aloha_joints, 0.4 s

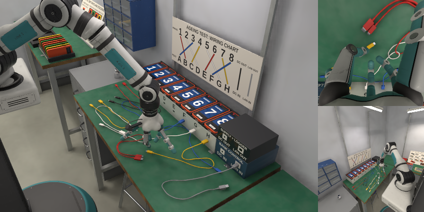R joints 40 51 89 1 40 -79, 514 -373 58, 0 1 -100, 78 62 1, 28, tips 0 -22 147, 113 -37 129, 13 17 146, -13 18 147, -113 -37 129. Torso joints 737. Base. Camera 83 -1174 861, 42 71 -57, 86 -51 -1
[0.691, 0.890, 1.559, 0.011, 0.696, -1.375, 0.18, 0.000, -0.022, 0.147, 0.113, -0.037, 0.129, 0.013, 0.017, 0.146, -0.013, 0.018, 0.147, -0.113, -0.037, 0.129, 0.737, 0.000, 0.000, 0.000]

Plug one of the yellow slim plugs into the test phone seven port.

[0.696, 0.919, 1.549, 0.011, 0.677, -1.381, 0.17, 0.000, -0.022, 0.147, 0.112, -0.037, 0.129, 0.012, 0.018, 0.146, -0.013, 0.018, 0.147, -0.113, -0.036, 0.129, 0.737, 0.000, 0.000, 0.000]
